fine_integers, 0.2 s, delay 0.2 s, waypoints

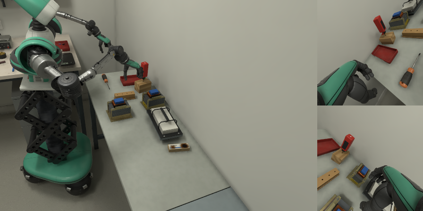R 524 -209 264, 2 -2 -100, 95 31 1, 68, tips 15 5 125, 21 88 126, 4 88 126, -13 89 122, -27 88 110. L 411 319 192, 0 0 -100, -96 30 0, 30, tips 15 -24 124, 24 -69 125, 6 -69 125, -10 -41 66, -21 -39 60. Base. Camera 282 -1471 1005, 26 76 -59, 96 -26 8
52410,-20907,26351,18278,25233,-75,6841,1483,488,12453,2100,8821,12580,404,8836,12563,-1264,8896,12177,-2704,8781,10957,41095,31899,19226,-18629,25267,32,2971,1488,-2440,12415,2374,-6943,12532,589,-6880,12497,-1007,-4063,6559,-2103,-3868,5981,0,0,0

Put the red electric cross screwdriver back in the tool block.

47611,-30003,25348,17751,25057,-440,6930,1500,450,12450,2095,8838,12579,406,8824,12563,-1268,8939,12176,-2748,9062,10874,41032,31891,19220,-18627,25259,44,2964,1505,-2478,12417,2373,-6883,12532,586,-6887,12493,-1013,-4071,6554,-2065,-3860,5987,15,-24,0
